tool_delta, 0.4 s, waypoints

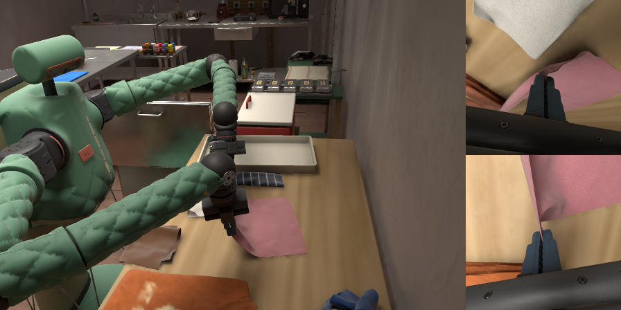R -33 633 800, 11 98 18, 99 -12 8, 2. L -38 633 1074, 3 89 -46, 90 17 40, 2. Base. Camera 746, -2 46 89, 100 4 0

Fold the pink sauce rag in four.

R504545501516500503503 L486538499499500481499
